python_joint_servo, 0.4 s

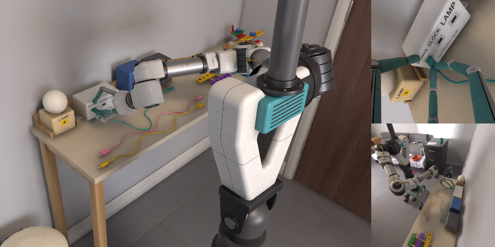R joints 70 33 -83 108 -164 70 74, 679 -8 52, 80 13 -59, -58 -9 -81, 22, tips 0 -36 200, 6 6 199, -7 4 200. Torso joints 285. Base. Camera -318 578 831, 56 -59 -58, -68 -73 8
arm.servo_j([1.217, 0.580, -1.446, 1.887, -2.856, 1.215, 1.298])
arm.gripper.move(0.022)
arm.move_thumb(0.000, -0.036, 0.200)
arm.move_index(0.006, 0.006, 0.199)
arm.move_middle(-0.007, 0.004, 0.200)
torso.move(0.285)
base.move(0.000, 0.000, 0.000)

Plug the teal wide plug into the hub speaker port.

arm.servo_j([1.220, 0.588, -1.443, 1.903, -2.855, 1.224, 1.300])
arm.gripper.move(0.013)
arm.move_thumb(0.000, -0.023, 0.200)
arm.move_index(0.007, 0.005, 0.199)
arm.move_middle(-0.006, 0.004, 0.199)
